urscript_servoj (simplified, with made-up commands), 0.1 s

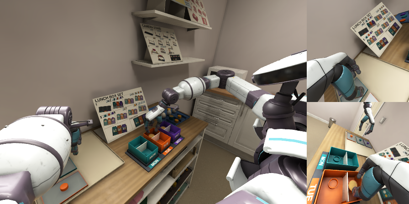R joints 129 43 -107 114 86 -42 11, 660 -16 94, -1 -2 -100, 46 89 -2, 17, tips 22 32 153, 23 85 154, 9 54 92. L joints 136 72 -109 102 90 -50 7, 754 410 155, 0 0 -100, -92 39 0, 43, tips 22 -26 153, 34 -90 155, 9 -90 154. Torso joints 418. Base. Camera 178 552 628, 60 -69 -41, -73 -68 7
right: servoj([2.2468, 0.7579, -1.8742, 1.9983, 1.4960, -0.7366, 0.1891])
right: rq_move(218)
right: set_thumb([0.022, 0.032, 0.153])
right: set_index([0.023, 0.085, 0.154])
right: set_middle([0.009, 0.054, 0.092])
left: servoj([2.3706, 1.2546, -1.8967, 1.7754, 1.5716, -0.8692, 0.1287])
left: rq_move(162)
left: set_thumb([0.022, -0.026, 0.153])
left: set_index([0.034, -0.090, 0.155])
left: set_middle([0.009, -0.090, 0.154])
set_torso([0.418])
set_base([0.000, 0.000, 0.0000])

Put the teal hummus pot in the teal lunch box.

right: servoj([2.2518, 0.7591, -1.8675, 1.9985, 1.5061, -0.7448, 0.1852])
right: rq_move(212)
right: set_thumb([0.021, 0.029, 0.154])
right: set_index([0.022, 0.086, 0.155])
right: set_middle([0.009, 0.054, 0.093])
left: rq_move(160)
left: set_index([0.034, -0.090, 0.154])
set_base([0.000, 0.000, -0.0001])
